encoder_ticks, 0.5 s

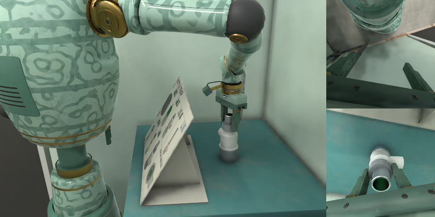R joints 22 89 -53 112 -125 70 -137, 293 -466 130, 0 0 -100, 59 81 0, 50. L joints -18 -1 -31 111 28 -115 67, 202 78 -4, 0 -1 -100, 0 100 -1, 110. Torso joints 452. Base. Camera -561 -718 537, 80 48 -36, 50 -86 -4
2296,3057,1447,3322,631,2845,494,50,1848,2041,1690,3316,2361,737,2813,110,452,0,0,2048

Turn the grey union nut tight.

2269,3044,1459,3311,620,2831,1189,40,1849,2037,1690,3316,2361,733,2814,110,452,0,0,2048
